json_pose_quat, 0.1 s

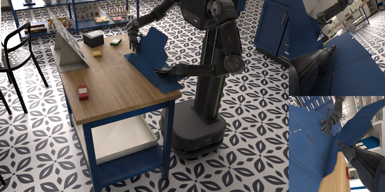R 453 -156 842, 45 25 -86, -1 96 27, 25, tips 49 86 63, 20 119 84, 4 129 85, -15 122 82, -33 102 73. L 324 77 744, 0 -33 -94, -34 89 -31, 26, tips 46 -87 63, 23 -121 81, 4 -131 82, -14 -125 78, -35 -105 68. Base. Camera 1031 1338 1651, -33 -74 -59, -91 41 0
{"right": {"position": [0.453, -0.156, 0.842], "rotation": [0.227, 0.026, 0.964, 0.133], "gripper": 0.025, "thumb": [0.049, 0.086, 0.063], "index": [0.020, 0.119, 0.084], "middle": [0.004, 0.129, 0.085], "ring": [-0.015, 0.122, 0.082], "little": [-0.033, 0.102, 0.073]}, "left": {"position": [0.324, 0.077, 0.744], "rotation": [0.029, 0.169, -0.971, 0.165], "gripper": 0.026, "thumb": [0.046, -0.087, 0.063], "index": [0.023, -0.121, 0.081], "middle": [0.004, -0.131, 0.082], "ring": [-0.014, -0.125, 0.078], "little": [-0.035, -0.105, 0.068]}, "base": [0.000, 0.000, 0.000]}

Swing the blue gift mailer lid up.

{"right": {"position": [0.403, -0.156, 0.830], "rotation": [0.215, 0.008, 0.971, 0.108], "thumb": [0.047, 0.087, 0.063], "index": [0.028, 0.123, 0.076], "little": [-0.034, 0.104, 0.071]}, "left": {"position": [0.323, 0.079, 0.736], "rotation": [0.041, 0.172, -0.974, 0.145], "gripper": 0.011, "index": [0.023, -0.119, 0.083], "middle": [0.002, -0.124, 0.091], "ring": [-0.016, -0.115, 0.088], "little": [-0.036, -0.103, 0.070]}}
